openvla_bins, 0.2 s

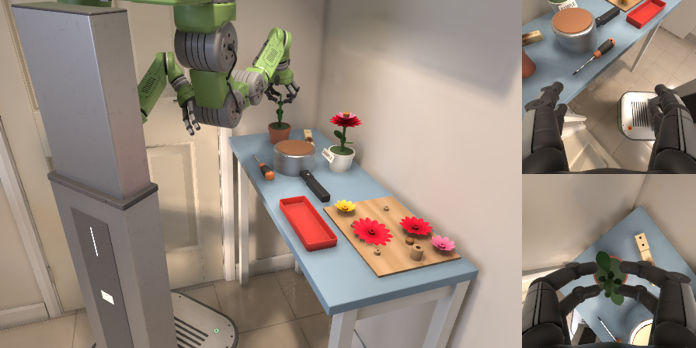R 83 -293 1515, 8 66 74, 94 20 -28, 25, tips 18 -21 130, 18 21 130, -18 21 130, -18 -20 131. L -188 -180 1350, 57 82 4, -50 39 -77, 126, tips 18 74 147, 18 -74 147, -18 -74 147, -18 74 147. Base. Camera 644, 2 -88 -48

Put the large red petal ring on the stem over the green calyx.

129 125 127 128 128 128 53 128 128 128 128 128 128 128 128 128 128 128 128 128 128 128 128 128 128 255 128 128 128 128 128 128 128 128 128 128 128 128 128 128 128
